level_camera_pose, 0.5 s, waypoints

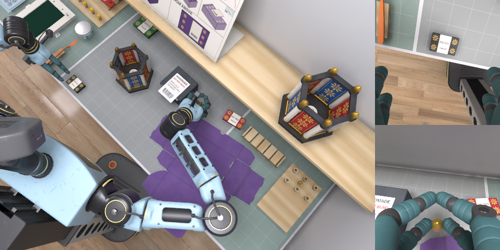R 54 985 379, 45 64 62, 82 0 -58, 0, tips 19 -8 131, 19 5 131, -19 14 131, -19 -14 131. L -520 964 511, 0 100 0, 84 0 -53, 112, tips 19 66 131, 19 -66 131, -19 -66 131, -19 66 131. Base. Camera 1154, 0 96 28, 100 0 0
R514746345545564562582500442000t500500500i500500500m500500500r500500500 L370741378500600500584500447112t500500500i500500500m500500500r500500500 B500500500

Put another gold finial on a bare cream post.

R475737380538564566587500450000t500501499i500496498m500495498r500504498
